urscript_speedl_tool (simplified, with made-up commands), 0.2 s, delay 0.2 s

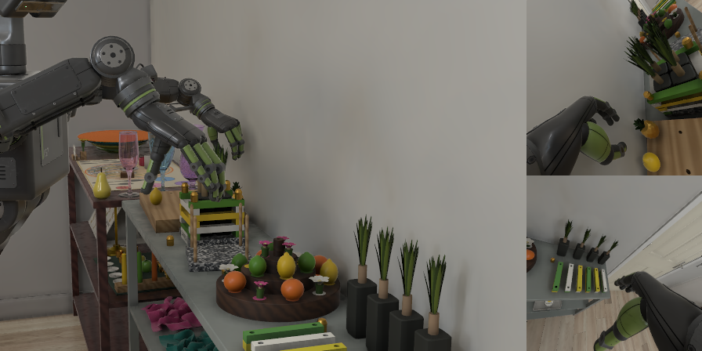R -124 261 1206, 0 100 0, 97 0 -24, 96, tips 15 -12 123, 21 106 124, 4 106 125, -13 107 122, -28 104 102. L -94 383 2234, 28 96 5, -72 18 67, 39, tips 15 -20 124, 23 -73 125, 6 -73 125, -10 -40 66, -21 -40 59. Base. Camera 580, 0 19 98, 100 -1 0

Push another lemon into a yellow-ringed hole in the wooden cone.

right: speedl(in_tool([0.000, 0.000, 0.000, 0.00, 0.00, 0.00]), a=5)
right: rq_move(0)
right: set_thumb([0.000, 0.000, 0.000])
right: set_index([0.000, 0.000, 0.000])
right: set_middle([0.000, 0.000, 0.000])
right: set_ring([0.000, 0.000, 0.000])
right: set_little([0.000, 0.000, 0.000])
left: speedl(in_tool([-0.006, 0.059, 0.130, -0.01, -0.02, -0.03]), a=5)
left: rq_move(153)
left: set_thumb([0.000, 0.000, 0.000])
left: set_index([0.000, 0.000, 0.000])
left: set_middle([0.000, 0.000, 0.000])
left: set_ring([0.000, 0.000, 0.000])
left: set_little([0.000, 0.000, 0.000])
set_base([0.000, 0.000, 0.00])
